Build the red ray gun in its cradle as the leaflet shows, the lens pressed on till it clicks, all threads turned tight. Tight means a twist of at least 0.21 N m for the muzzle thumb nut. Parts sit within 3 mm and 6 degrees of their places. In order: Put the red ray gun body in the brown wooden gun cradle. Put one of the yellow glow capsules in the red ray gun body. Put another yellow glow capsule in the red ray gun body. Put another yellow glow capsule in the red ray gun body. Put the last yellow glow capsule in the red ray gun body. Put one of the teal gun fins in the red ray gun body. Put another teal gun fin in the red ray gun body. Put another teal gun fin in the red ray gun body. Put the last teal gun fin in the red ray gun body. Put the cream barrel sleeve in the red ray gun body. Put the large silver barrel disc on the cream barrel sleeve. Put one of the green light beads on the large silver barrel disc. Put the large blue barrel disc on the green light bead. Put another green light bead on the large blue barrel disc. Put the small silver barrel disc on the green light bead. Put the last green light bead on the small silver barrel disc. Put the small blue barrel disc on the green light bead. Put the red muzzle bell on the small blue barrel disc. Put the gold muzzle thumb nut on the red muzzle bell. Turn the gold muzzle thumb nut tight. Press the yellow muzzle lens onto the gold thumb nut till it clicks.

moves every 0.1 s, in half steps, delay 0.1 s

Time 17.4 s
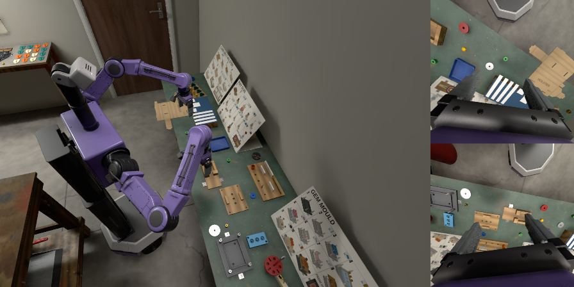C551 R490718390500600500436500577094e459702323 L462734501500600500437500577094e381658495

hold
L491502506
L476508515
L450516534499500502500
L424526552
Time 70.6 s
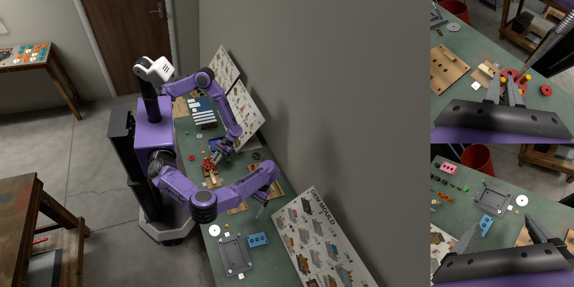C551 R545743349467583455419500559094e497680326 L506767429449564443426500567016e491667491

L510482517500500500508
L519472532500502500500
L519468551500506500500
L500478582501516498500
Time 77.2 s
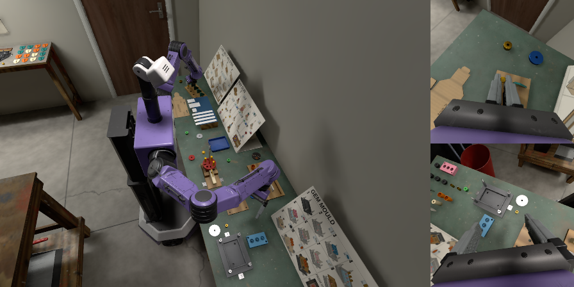C551 R545743350467583454419500559094e497680326 L452774626462579548578500563010e450665554

L529468399e525446442
L524476410e522458450
L518484435e513472463
L509494465e505488482
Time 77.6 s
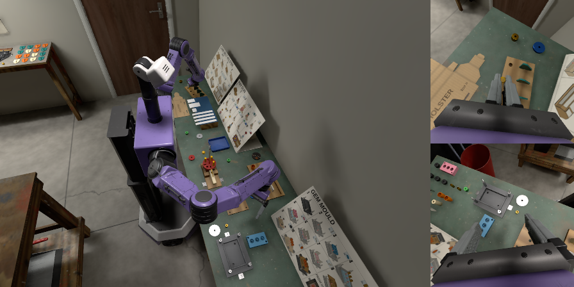C551 R545743349467583455419500559094e497680326 L457768609462579548578500563010e454655544

Le502496494
hold
hold
hold
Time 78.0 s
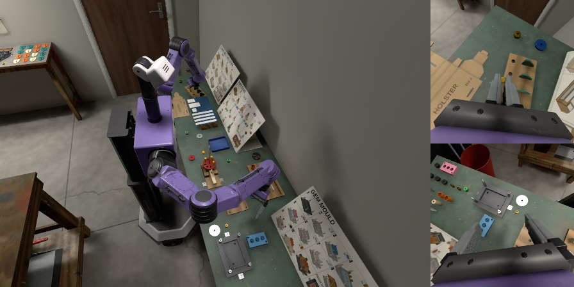C551 R545743350467583454419500559094e497680326 L458768606461579548578500563010e454654541

B499500499
B492500494
B479500483
B464501469
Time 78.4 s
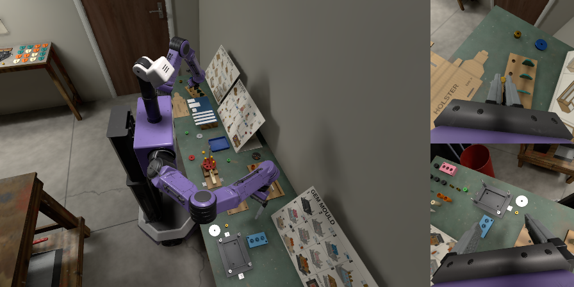C551 R543744349466583455420500559094e495680326 L457768606461579548578500563010e454654541

R489496495 L492494497 B452502455
R488496492 L494494494 B444503449
L499496497 B440503448
B441503450
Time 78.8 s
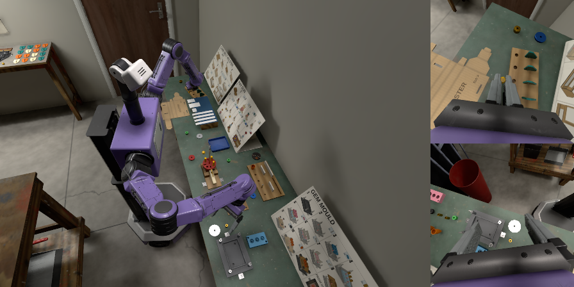C551 R505743329461583460429500570094e454680314 L456767596469579553586500551010e444654533

B446503455
B455502462
B467502473
R506502502 L503502499 B482501486
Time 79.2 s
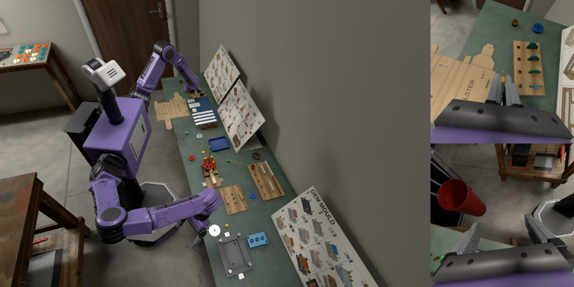C551 R475743319457583464436500577094e426680309 L455767590475579556591500542010e437654528

R511504502 L503502502
L505504503
R508502503499500502500
hold
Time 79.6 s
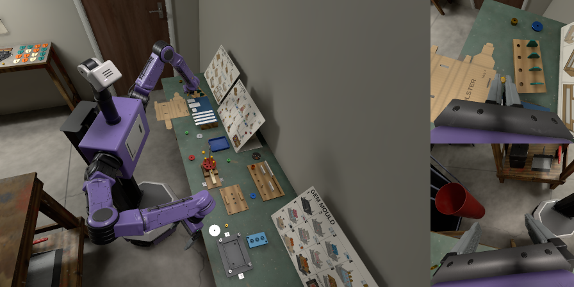C551 R472743318456583465438500578094e418680309 L455768589475579556592500540010e435654527

hold
hold
hold
hold
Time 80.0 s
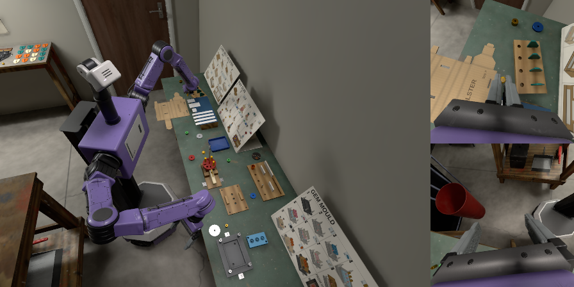C551 R471743318456583465438500578094e419680309 L454768589475579556591500540010e435654527

hold
hold
L501496498
L513482495
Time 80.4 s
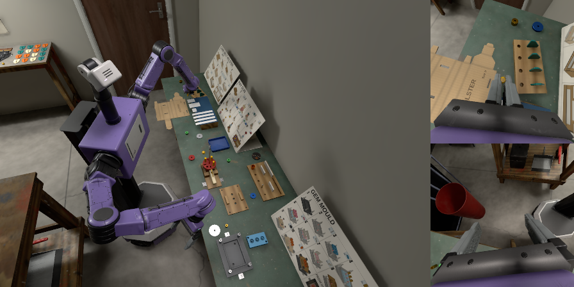C551 R471743318456583465438500578094e419680309 L455768589475579556591500540010e435654527

L528464487
L538450465
L537448438500502500500
L527462407e493466447
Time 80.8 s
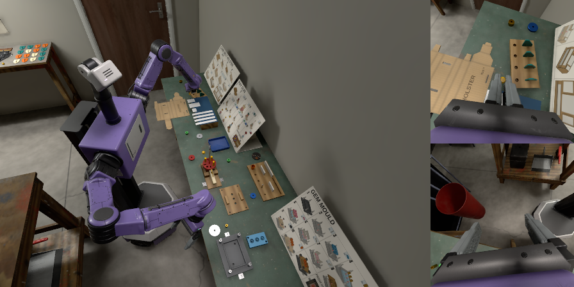C551 R472743319456582464438500578094e419680309 L460761585476579556592500540010e433651525

L512480385e497470440
L504492372e500474435
L501496370499502502500e500476432
L501494370e497478433
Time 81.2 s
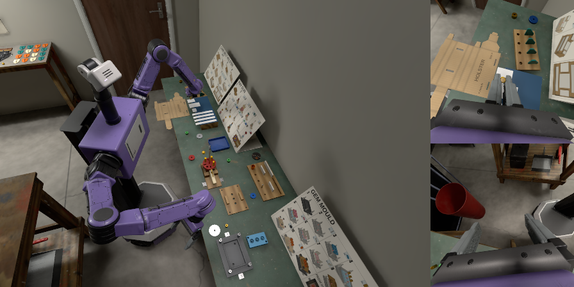C551 R472743318456582465438500578094e419680309 L462757564476579557592499539010e432645514

L501494370e496482435
L501496370e496484437
L501496370498500499500e495488439
L501496370497502501500e493490442
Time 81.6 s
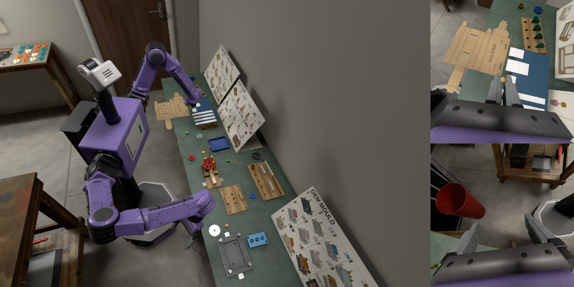C551 R471743318456583465438500578094e419680309 L463756540477579557593500538010e432642500

L501496370e492494444
L501494370e495498446
L502494369500500500500e497500447
L502494369
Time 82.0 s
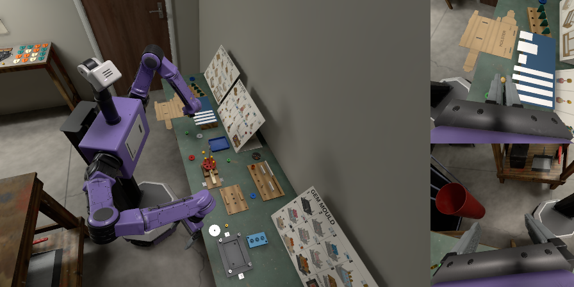C551 R471743318456583464438500578094e419680309 L463754516478579558593500537010e430640489

L502496369497502501500
L502496369
L502496369e509512462
L502496369499500502500e520516475
